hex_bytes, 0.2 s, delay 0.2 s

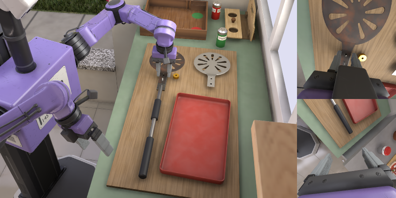R -158 784 589, 42 90 -7, 76 -40 -51, 94. L 57 932 1086, 0 100 0, 99 0 -15, 34. Camera 969, -1 71 71, 100 1 0

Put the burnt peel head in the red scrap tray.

8008008008008008000008027FD808800800800A3E
